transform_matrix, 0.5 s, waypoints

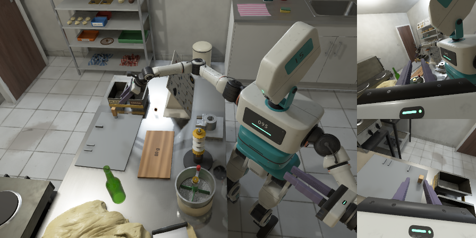R 400 -796 197, 53 -46 -71, -65 -76 0, 47. L 361 229 508, -5 -100 -7, -98 6 -18, 32. Base. Camera 895 316 1210, -45 -53 -72, -74 67 -3
right matrix: 0.543 -0.649 0.533 0.400 -0.458 -0.761 -0.459 -0.796 0.704 0.005 -0.710 0.197; gripper: 0.047
left matrix: -0.180 -0.982 -0.052 0.361 -0.059 0.064 -0.996 0.229 0.982 -0.176 -0.070 0.508; gripper: 0.032
base: 0.000 0.000 0.000

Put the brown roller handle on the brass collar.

right matrix: 0.319 -0.890 0.326 0.443 -0.630 -0.457 -0.628 -0.868 0.708 -0.005 -0.706 0.081
left matrix: -0.180 -0.982 -0.050 0.361 -0.060 0.062 -0.996 0.229 0.982 -0.176 -0.070 0.508
